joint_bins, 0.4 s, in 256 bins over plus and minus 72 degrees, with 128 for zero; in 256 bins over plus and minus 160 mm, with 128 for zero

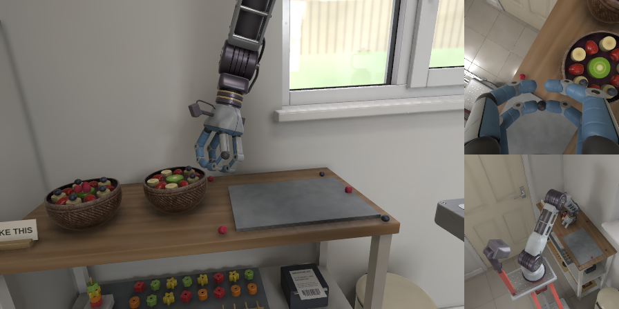R joints 61 45 102 33 39 -30, 557 -449 121, 29 19 -94, 52 -85 -1, 10, tips 18 -14 129, 18 12 129, -18 13 130, -18 -14 130. Torso joints 523. Camera 559 118 329, -8 -95 -29, -99 10 -5

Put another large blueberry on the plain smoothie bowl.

117 138 105 123 135 147 20 128 128 128 128 128 128 128 128 128 128 128 128 128
